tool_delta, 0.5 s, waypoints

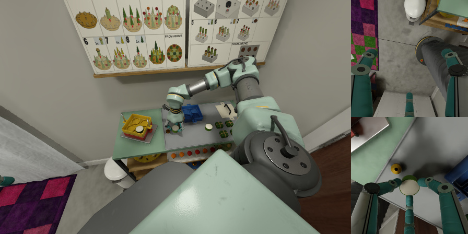R 1 576 430, -1 100 0, 96 0 29, 40, tips 0 -28 146, 25 14 146, -24 14 146. L -440 297 6, 0 100 0, 64 0 77, 142, tips 0 82 147, 71 -41 147, -71 -41 147. Base. Head -39 48. Camera 634, 0 75 67, 100 0 0

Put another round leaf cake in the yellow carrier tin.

R565374378500510452485t500508497i490494496m510494496 L500499500500500500500 B500500500
